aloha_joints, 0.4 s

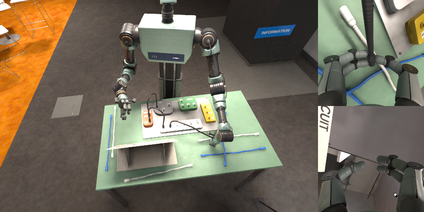R joints -14 11 129 51 -30 -59, 533 -161 421, 90 44 -1, -17 36 92, 23, tips 0 -20 129, 12 19 131, -12 20 131. L joints 16 20 59 22 -101 -27, 384 382 39, -40 -12 -91, -89 31 35, 10, tips 0 15 129, 12 -13 130, -12 -12 130. Torso joints 887. Base. Camera 1030 139 1188, -61 -14 -78, -17 98 -4
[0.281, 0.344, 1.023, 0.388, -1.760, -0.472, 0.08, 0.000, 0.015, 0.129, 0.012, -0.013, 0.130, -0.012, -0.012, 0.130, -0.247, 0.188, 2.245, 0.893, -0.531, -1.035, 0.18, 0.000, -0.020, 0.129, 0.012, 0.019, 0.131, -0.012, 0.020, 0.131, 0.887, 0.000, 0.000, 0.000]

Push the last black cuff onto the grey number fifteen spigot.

[0.274, 0.357, 1.080, 0.406, -1.812, -0.455, 0.00, 0.000, 0.001, 0.120, 0.012, 0.000, 0.123, -0.012, 0.000, 0.124, -0.247, 0.187, 2.245, 0.893, -0.531, -1.035, 0.18, 0.000, -0.020, 0.129, 0.012, 0.019, 0.131, -0.012, 0.020, 0.131, 0.887, 0.000, 0.000, 0.000]
